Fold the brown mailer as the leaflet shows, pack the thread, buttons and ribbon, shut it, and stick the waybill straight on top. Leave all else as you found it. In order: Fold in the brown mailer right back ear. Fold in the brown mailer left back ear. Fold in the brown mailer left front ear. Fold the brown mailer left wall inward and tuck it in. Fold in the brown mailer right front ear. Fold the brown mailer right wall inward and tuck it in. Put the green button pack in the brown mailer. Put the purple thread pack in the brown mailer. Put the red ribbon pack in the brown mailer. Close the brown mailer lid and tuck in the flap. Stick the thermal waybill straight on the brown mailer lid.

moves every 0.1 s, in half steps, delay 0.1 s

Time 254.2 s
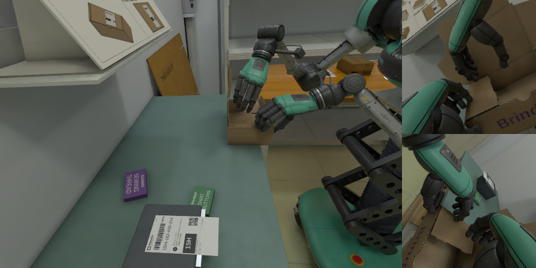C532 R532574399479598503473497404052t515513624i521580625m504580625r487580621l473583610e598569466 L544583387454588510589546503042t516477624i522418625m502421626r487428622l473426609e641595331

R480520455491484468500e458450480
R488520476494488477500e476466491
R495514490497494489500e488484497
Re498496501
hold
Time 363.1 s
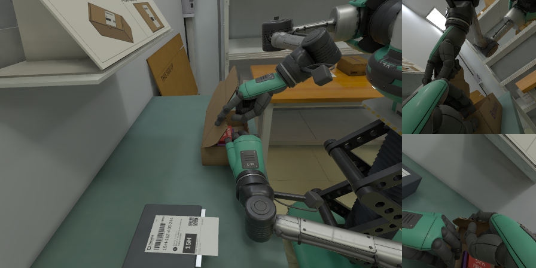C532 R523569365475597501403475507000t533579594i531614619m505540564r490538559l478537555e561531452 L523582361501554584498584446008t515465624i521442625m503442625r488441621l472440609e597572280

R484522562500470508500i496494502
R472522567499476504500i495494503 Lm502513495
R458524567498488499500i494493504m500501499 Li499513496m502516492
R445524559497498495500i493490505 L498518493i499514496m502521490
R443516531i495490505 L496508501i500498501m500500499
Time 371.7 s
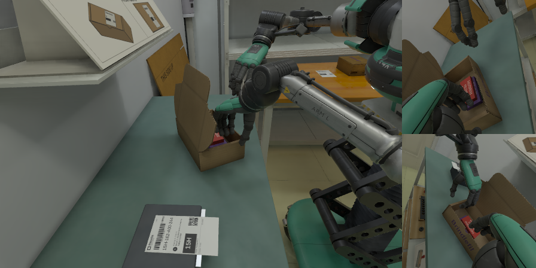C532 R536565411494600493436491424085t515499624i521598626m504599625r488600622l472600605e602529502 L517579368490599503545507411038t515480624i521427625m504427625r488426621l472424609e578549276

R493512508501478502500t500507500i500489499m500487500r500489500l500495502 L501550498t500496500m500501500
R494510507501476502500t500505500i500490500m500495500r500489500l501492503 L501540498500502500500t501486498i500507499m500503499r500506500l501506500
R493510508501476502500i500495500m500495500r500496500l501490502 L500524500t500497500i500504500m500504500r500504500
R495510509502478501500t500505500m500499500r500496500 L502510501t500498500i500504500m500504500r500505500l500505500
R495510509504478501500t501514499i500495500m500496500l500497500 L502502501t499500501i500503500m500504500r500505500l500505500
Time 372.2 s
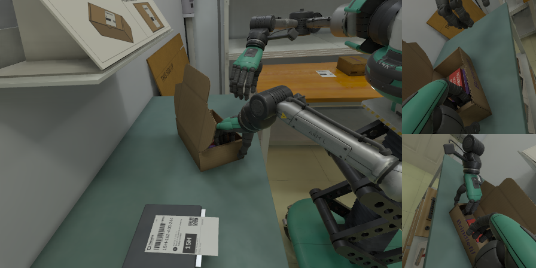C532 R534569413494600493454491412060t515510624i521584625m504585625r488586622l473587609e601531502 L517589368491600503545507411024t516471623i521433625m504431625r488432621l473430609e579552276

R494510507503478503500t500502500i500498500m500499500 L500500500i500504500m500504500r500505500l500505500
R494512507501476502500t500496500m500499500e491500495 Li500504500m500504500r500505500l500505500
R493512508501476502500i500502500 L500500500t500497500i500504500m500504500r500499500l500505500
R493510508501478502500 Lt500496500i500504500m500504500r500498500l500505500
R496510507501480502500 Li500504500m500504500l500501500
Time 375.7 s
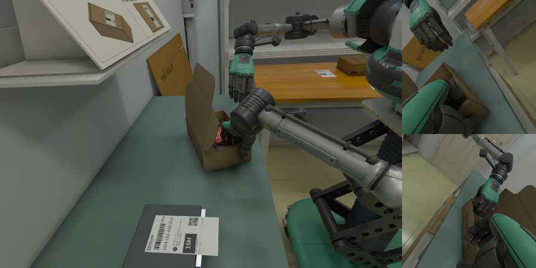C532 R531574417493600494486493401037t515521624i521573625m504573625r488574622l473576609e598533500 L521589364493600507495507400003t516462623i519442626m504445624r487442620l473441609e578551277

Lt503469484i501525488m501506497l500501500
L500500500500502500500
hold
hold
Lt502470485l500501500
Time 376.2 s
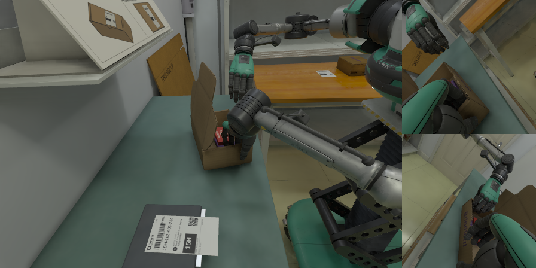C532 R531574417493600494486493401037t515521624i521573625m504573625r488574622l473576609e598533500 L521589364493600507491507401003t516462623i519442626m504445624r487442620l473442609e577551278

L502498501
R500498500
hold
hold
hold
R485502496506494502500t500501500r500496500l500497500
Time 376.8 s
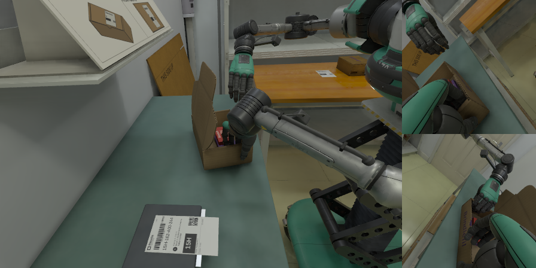C532 R531574417493600494486493401037t515521624i521573625m504573625r488574622l473576609e598533500 L521589364493600507491507401003t516462623i519442626m504445624r487442620l473443609e577551278

R463506491510484503500t501511498i500495499m500498499
R440510485515476506500t500502500i500498500m500498500r500498500
R424516482521470508500t500507499i500497500r500499500l500499500 Lt501470485l500501500
R420520481522468509500t501517495i500491498m501495499e423496430
R428526483519472507500t500501500i500499500m501500500e436494434
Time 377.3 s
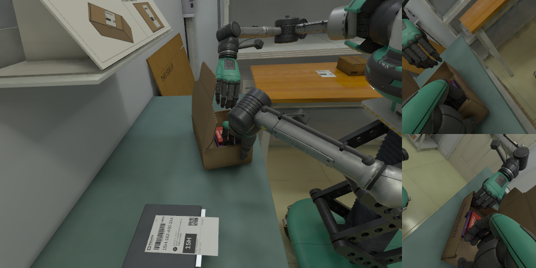C532 R515578413488599507509508401022t515532623i521567625m504570625r488570622l473573609e580534486 L521589364493600507491507401003t516462623i519442626m504445624r487442620l473444609e577551278

R447538489511482505500t500492502i500502501m500500501
R464548494505492504500
R476552497
R480548496501500502500i500501500
R485542496
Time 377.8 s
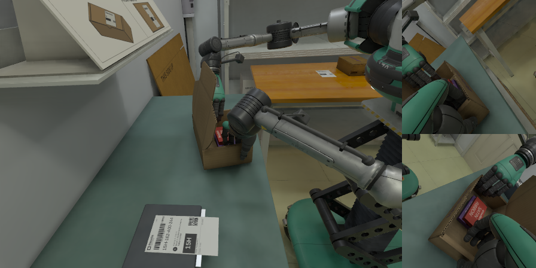C532 R505590412485598511518514403031t515524625i521569626m504570626r488570622l473573609e573537476 L521589364493600507491507401003t516462623i519442626m504445624r487442620l473444609e577551278

R487534496 Lt500470485i500526487m500506497l500501500
R490526497
R494520500
R496510501 Li498525487l500501500
hold
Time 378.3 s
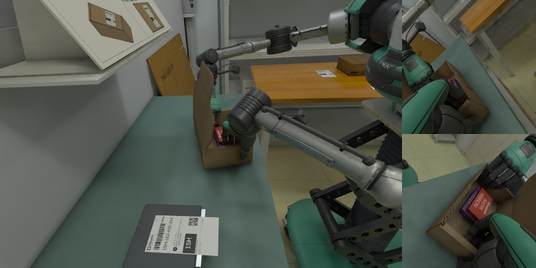C532 R502596411484598511518514402031t515524625i521569625m504570626r488570622l473573609e572540474 L521589364493599507492507401003t516462623i521442626m504445624r487442620l472445609e577551278

L500500500500502500500
hold
hold
Ri500502501
R499508502
Ri500503501
R499510502
hold
R499512504i500504501
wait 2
R501510504502502499500i500505501 L500498500
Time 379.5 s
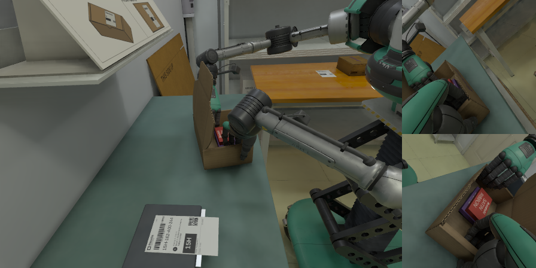C532 R502596411484598510518513402031t515524625i521568625m504570626r488570622l473573609e572540474 L521589364493599507491507401003t516462623i521442626m504445624r487442620l472446609e577552278

R505512506502504499500 Lt499471485l500501500
R511510505502506499500i500505501
R519510507503510497500
R522510511502512494500
R524512511502512492500
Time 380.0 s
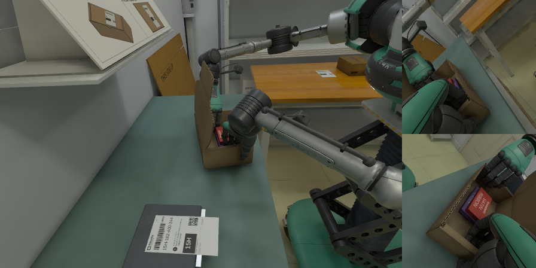C532 R505596412487598512511513401031t515524625i520569625m504570626r488570622l473573609e574540477 L521589364493599507491507401003t515462623i522443626m504445624r487442620l472447609e577551277

R524512509502510492500i502505502
R524514509502510492500
R522514509502512494500
R524516509502512494500i502505501
R526516510504510493500 Lt500471486l501502500
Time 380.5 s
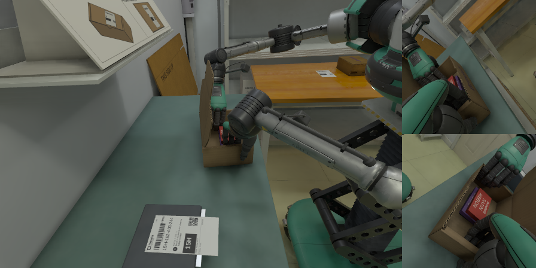C532 R510596413492599512500512401031t515524625i520569626m504570626r488570622l473573609e578540481 L521589364493599507491507401003t515462623i522443625m504444625r487442620l472446609e577551277

R525514507504510493500
R523514507502510492500i503505501
R519514506502508494500
R515514504i503505500
R510514503503500497500
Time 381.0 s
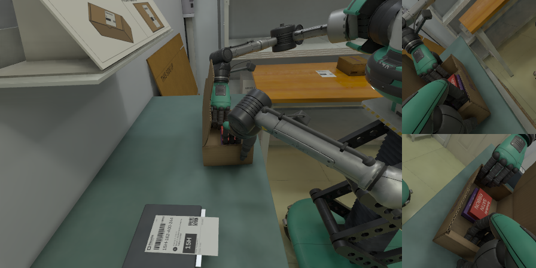C532 R514596414497599512493512401032t515524625i522570626m504570626r488570622l473573609e580540484 L521589364493599507491507401004t515462623i522444625m504444625r487442620l472446610e577551278

Ri501504500
R505514504
hold
R505516504
R505522504
R505526504i500504502
R505528506i500504502m500501500
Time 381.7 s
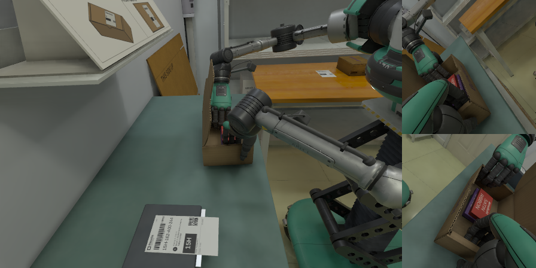C532 R514596414497599512493512401031t515524625i522570624m504569625r488570622l473573609e580541484 L521589364493599507491507401004t514462623i522444625m504444625r487442620l472446610e577551278

R505530506
hold
Ri500507503
R504528509 Lt502471486m500506497l502503499
Ri500509503m500502500
Rm500501500 L498500501
Ri500510502m501500500
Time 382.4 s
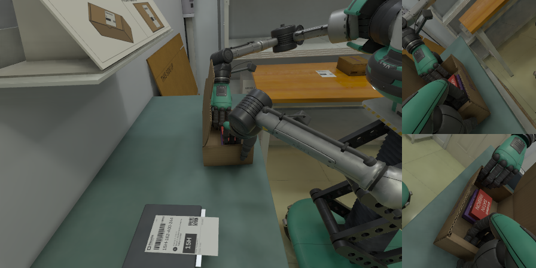C532 R514596414497599511493511401030t515524625i521567625m504571625r488570622l473573609e580541484 L521589364493599507491507401004t515462623i522444625m503444625r487442620l473446610e577552278

Rm500499500
Ri501511502 L498498501
Lt502473488i498522489m501505498l501502499
R504532509i501512502 Lt500488496i499510496m500502499l500501499
R504534509 L499496502t500501500i501500500m499500500l500499500
Ri501513501 L499494502i501499500m500499500r500499500
L500496500t500501500i500498500m500498500r500498500l501498500
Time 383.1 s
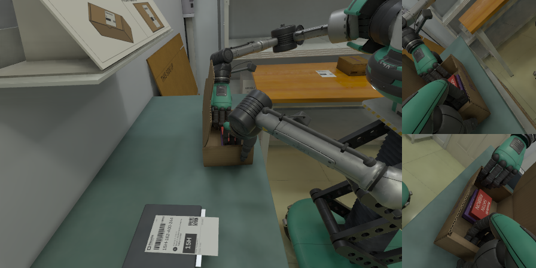C532 R514596414497599511493511401030t515524625i521568625m504570625r488570622l473573609e580541484 L522589364493599507491507401007t514465624i522443626m503443625r487442620l472445609e577552278

Lt500501500i500498500m500497500r500497500l500497500
Ri501513502 Lt500503500i500496500m500496500r500495500l500496500
Lt501509500i500491500m500491500r500489501l499487500
Lt501512500i500488500m501488500r500487502l500487500
Ri501513503 L496498501i499491500l500491500
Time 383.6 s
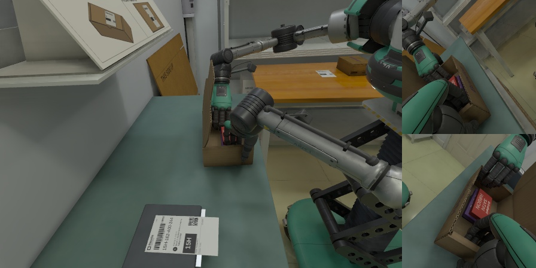C532 R514596414497599511493511401031t515524625i521569624m504570625r488570622l473573609e580541484 L522589364493599507491507401021t515471624i522435626m503436625r487432620l472436610e577551277

L496492501t500500501i499500500m501500500r500501501l501498500
Ri500514503 L498476501t500502500i500498500m500498500r500499500l500495500
L499456502t500506500i500494500m500494500r500495500l500491500
L499442498500498500500r500495500
R502532507i501515503 L499438489500492500500t500501500i499500500m500499500r500501500l500499499
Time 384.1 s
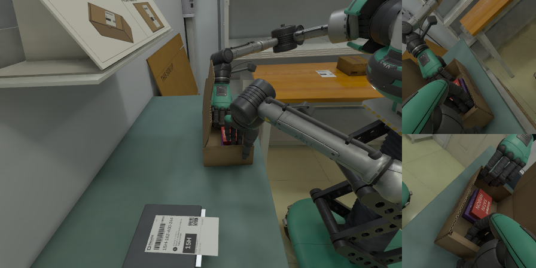C532 R515596414497599511493511401031t515524625i521569625m504570625r488570622l473573609e580541484 L523581364493599508491507401039t515480624i521426626m504426625r487424622l472424610e576549277

L501442473501480496500t500503500i500497500m500497500r500498500l500497499
L503446453502466494500t500508500i500492500m500492500r500492500l501494500
L503450440502458494500t500511500i500489500m500489500r500489500l501492501
L504452437502454494500
Ri501516501 L504452435502454494500l500497500
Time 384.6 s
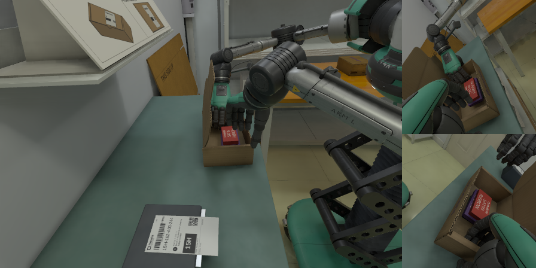C532 R515596414497599511493511401031t515524625i521569626m504570625r488570622l473573609e580541484 L524566353493600507519508402058t515490624i521416626m504416625r487416622l473415610e586540266

L504454435502454492500l500497499
L501462446504460495500
L499472460501470496500
Ri501516502 L498484477501482496500
L496494491501494498500
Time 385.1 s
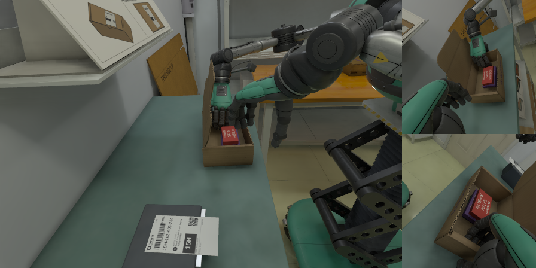C532 R515596414497599511493511401031t515524625i521569625m504570625r488570622l473573609e580541484 L526555338495600507552509415063t515492624i521415626m504414625r487414622l473412609e598531258

hold
hold
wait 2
Ri501517502
L491506502
hold
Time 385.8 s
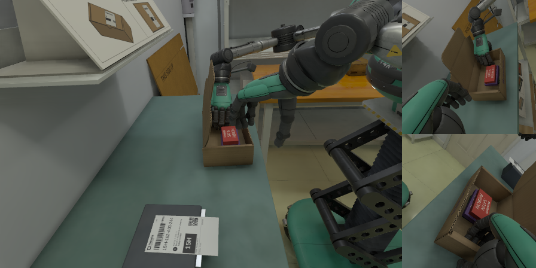C532 R514596414497599511493511401031t515524625i521570625m504570625r488570622l473573609e580541484 L526555338495600508553509416063t515492624i521415626m504414625r487414622l473412609e598531258

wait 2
Lt501499500i500498500
Lt521491501i501486498m500493501r500498500
Lt546466492i503470492m500480501r499488499l498495499
Lt553442475i505456481m500456494r498468495l494484493
Ri500517502 Lt531428458i505461477m500443478r496453483l491476486
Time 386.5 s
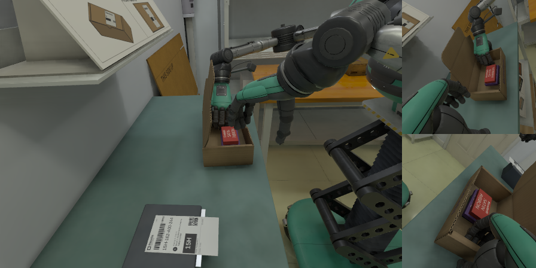C532 R514596414497599511493511401031t515524625i521570625m504570625r488570622l473573609e580541484 L526555338495600508553509416064t538482625i522400623m504406626r487410622l472410609e598531258

Lt493434456i503475481m500462482r497462482l490473480
Lt482459472i501488489l493483485
Lt489485489i500496496m500494494r499491492l497492492
Ri501518502 Lt496500502i501504505m500510507r499498498l499497496
Lt496510512i502516514m501562519r501534517l501511509
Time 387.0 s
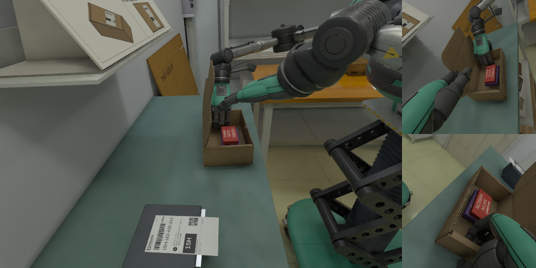C532 R515596414497599511493511401031t515524625i521570625m504570625r488570622l473573609e580541484 L526555338495600508553509416028t559398574i526358599m504351606r483359602l461379588e598531258

Lt488516517i502522517m501602491r505587507l508554516
Lt478519515i502523515m501589448r507597464l516581489
Lt479512508i501515509r505561439l514565459
Lt486506502i500510505l512527454
Lt495503500
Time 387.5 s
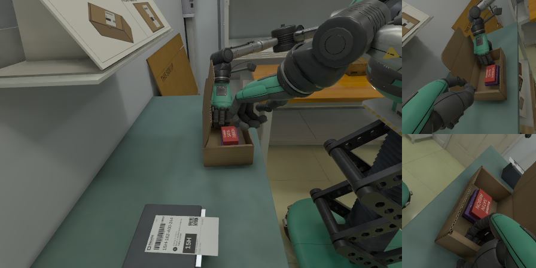C532 R515596414497599511493511401031t515524625i521570625m504570625r488570622l473573609e580541484 L526555338495600508553509416000t537417594i529385619m505461575r490463577l475460580e598531258

Lt499503501m500499495r500499496
Ll500499498
R503530505506500493500 Lt500502501m500499497l500500498
R501528504506500487500 Lt500501500
R499524504505500483500
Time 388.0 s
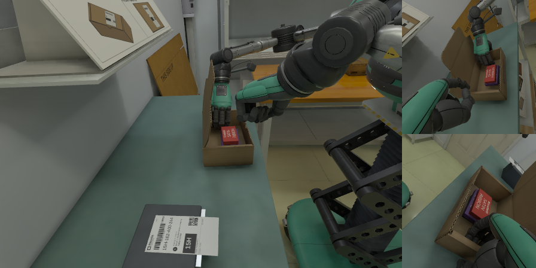C532 R515596414500599511493511401032t515524625i521571626m504570625r488570622l473573609e579541483 L526555338495600508553509416000t533421595i529390621m505460564r490462559l478463555e598531258

R499522504506500481500
R501524504506500481500i501515501
R499526502504500480500
R499528502504500480500i502513500
R502530501505498483500
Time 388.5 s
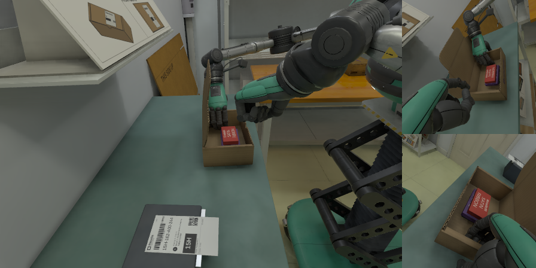C532 R514596415516598510495511401032t515524625i520572626m504569624r488570622l473573609e575541477 L526555338495600507553509416000t533422595i529390621m505460564r490462559l478463554e598531258

R502530501506498487500i502512500m500501501
R503530503507500490500i501509501r499502501
R505532506i501508501m500504503
Ri501507501r499503502
Ri500506501m500505503r499504502
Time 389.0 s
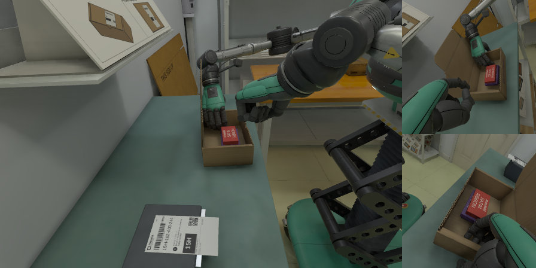C532 R514596414520597510496511401032t515524625i522575626m504567624r488568621l473573609e573542475 L526555338495600508553509416000t533422595i529390621m505460564r490462559l478463554e598531258

Ri500505501
Ri500504500m500506503r499505502
Ri500503500m500507503
Ri500502500r499506502 L488504499
Ri500501500m501508504 L471512492498500499500
Ri499500500m501509504r498507503 L451522484
Ri499499500 L426532474499500498500e465520519
Ri499498500m500510504r498508503 L411540470497500497500e455522526
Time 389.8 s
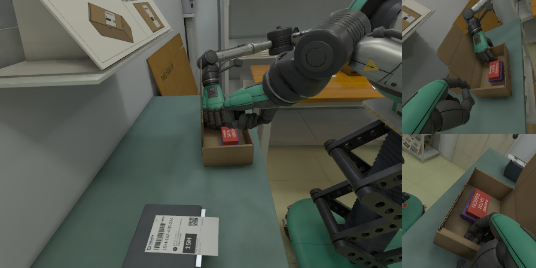C532 R514596414520597510496511401032t515524625i521575626m504567624r488568621l473573609e574542475 L516559334496600507553508416000t533422595i529390621m505460564r490462559l478463554e593535261

Ri500497500m500511505 L408542471
Ri500496500r498509503 L420538483496500499500
Rm500512505r498510503 L443526510
Ri500497500 L470514533
Rm500513505r498511503 L498508537501498502500
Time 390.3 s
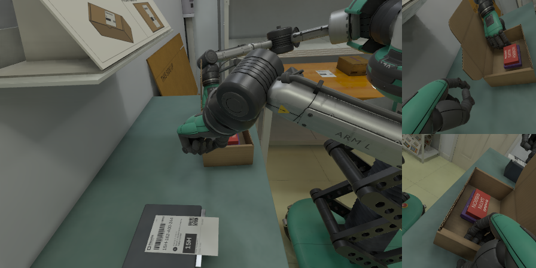C532 R514596414520597511496512401030t515524625i521570626m504567624r488568621l473573609e574541475 L500567334498600505553505415000t533422595i529390621m505460564r490462559l478463554e581540269

Rm500514505 L516508532503496503500
Rr498511503 L530508519505494504500
Rr498512504 L537510515507494504500
Rm499515506 L541512518508494507500
Rr498513504 L538512521508494507500
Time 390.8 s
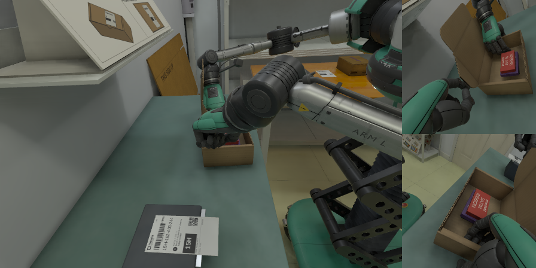C532 R514596415519598511496512401030t515524625i521570626m504568624r487569621l473573609e574541475 L508568340492599510557513419000t533422595i527390621m505460564r490462559l478463554e589540264

Rm499516506 L527510520507494504500i502500500
Rm500516505 L516508515506496502500
Rm500516505r499513503 Li503500500
Rm500517505 L497504503
Rr499514503 Li503500500
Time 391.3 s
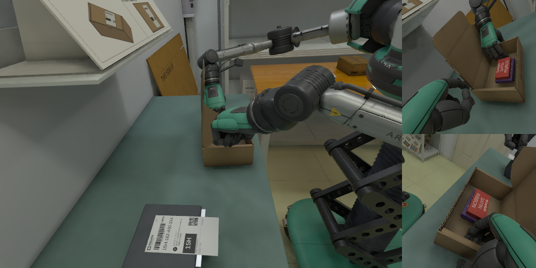C532 R514596415519598511496512401030t515524625i521570626m504568625r487569622l473573609e574541476 L513569343489598514560517422000t533422595i528390621m505460564r490462559l478463554e593539261

hold
Rm499518505
L497504503500498500500
R503534503r499515502 L502506509503492503500
Rm499519505 L507510519507486506500i502500500
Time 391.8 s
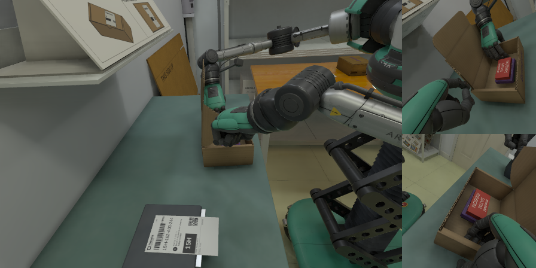C532 R514596415519598511496512401030t515524625i521570626m504569625r488569622l473573609e574541476 L514570343488598514562519424000t533422595i529391621m505460564r490462559l478463554e594538261

L513514529510480509500
Rm499519505 L519516537511474512500
L519514541511470512500
R503534503m499520505 L514512544508468509500i501498499
Rr498514502 L507508548505468506500
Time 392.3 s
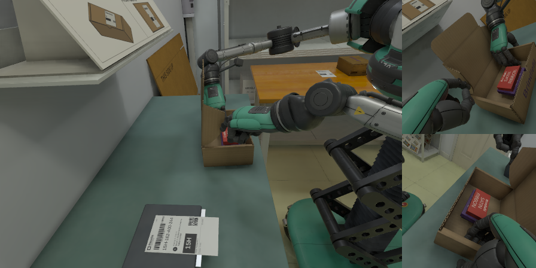C532 R514596415519597511496512401031t515524625i521570626m504569625r488571622l473573609e574541475 L518572353474595519576532444000t533422595i529391622m505460564r490462559l478463554e597541260

L496502549501468502500e456550535
L480498548499472502500
Rm499520505 L466496544499478502500
L450498536498486499500
R504532501r499512503 L441500523i500497499
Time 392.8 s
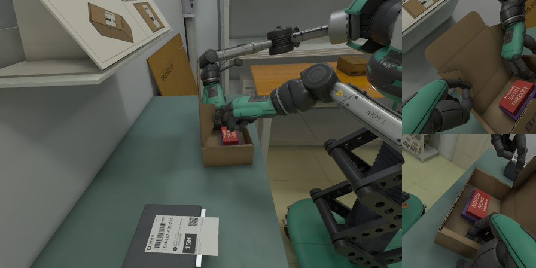C532 R514596415520597511495512401031t515524625i521570626m504570625r487572622l473573609e574541476 L513571364468594513586534463000t533422595i530391622m505460564r490462559l478463554e584553272

L440506512
Rr499511502 L443510502i499497499
Rr499510502 L451512498
Rm499516504r499508502 L461512499i498498499
Rm499515504r499507502 L477510500
